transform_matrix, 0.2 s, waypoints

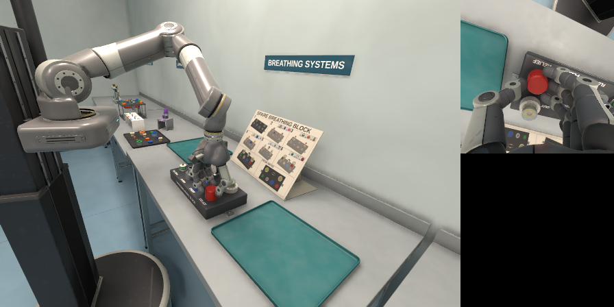R 479 -169 94, -2 2 -100, -59 81 3, 41, tips 0 -32 176, 30 19 176, 0 32 179, -30 19 176. Base. Camera 355 -786 487, 26 88 -39, 96 -27 4
matrix: -0.809 -0.587 -0.019 0.479 -0.587 0.809 0.025 -0.169 0.001 0.031 -1.000 0.094; gripper: 0.041; thumb: 0.000 -0.032 0.176; index: 0.030 0.019 0.176; middle: 0.000 0.032 0.179; ring: -0.030 0.019 0.176
base: 0.000 0.000 0.000

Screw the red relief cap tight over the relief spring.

matrix: -0.744 -0.668 -0.022 0.478 -0.669 0.743 0.022 -0.168 0.001 0.031 -1.000 0.095; gripper: 0.047; thumb: 0.000 -0.035 0.175; index: 0.030 0.024 0.176; middle: 0.000 0.036 0.178; ring: -0.030 0.024 0.176
